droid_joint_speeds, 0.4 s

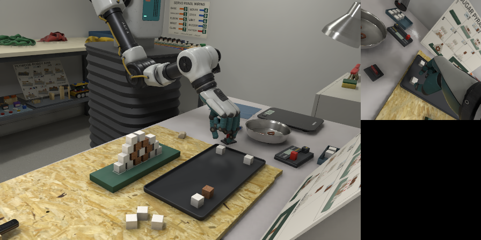R joints 32 -8 87 -1 -78 -10, 601 -158 67, 0 0 -100, 98 19 0, 15, tips 15 26 124, 15 68 126, 6 43 74, -10 40 66, -22 39 60. Torso joints 297. Base. Camera 1059 -803 399, -65 67 -35, 70 71 6

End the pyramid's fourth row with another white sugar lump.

[-0.01, 0.00, -0.04, 0.00, 0.05, 0.00, 0.84, 0.000, 0.000, 0.000, 0.000, 0.000, 0.000, 0.000, 0.000, 0.000, 0.000, 0.000, 0.000, 0.000, 0.000, 0.000, 0.000, 0.000, 0.000, 0.000]
